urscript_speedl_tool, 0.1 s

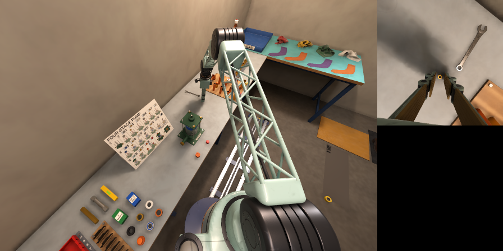R 138 929 978, 0 100 -1, 9 1 100, 29. Base. Head -2 55. Camera 1761, 0 82 58, 100 0 0

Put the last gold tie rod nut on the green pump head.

speedl(in_tool([0.001, -0.005, 0.005, 0.00, 0.00, 0.00]), a=5)
rq_move(213)
set_base([0.000, 0.000, 0.00])
set_head([0.00, 0.00])
